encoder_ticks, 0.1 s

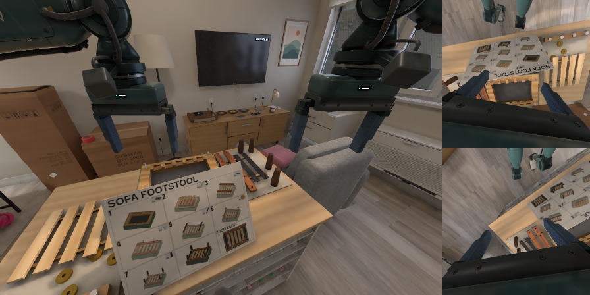R joints 147 44 -115 106 -48 97 -125, 366 -199 440, 0 0 -100, 0 100 0, 110. L joints 135 40 -103 103 -54 98 -118, 384 161 426, 0 0 -100, 0 100 0, 110. Torso joints 411. Base. Camera 119 1 582, 86 1 -52, 1 -100 0
3724,2552,734,3254,1499,3150,626,110,3580,2505,873,3225,1437,3166,705,110,411,0,0,2048

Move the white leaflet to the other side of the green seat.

3724,2551,734,3255,1499,3150,627,110,3581,2507,873,3226,1437,3166,705,110,411,7,-10,2053
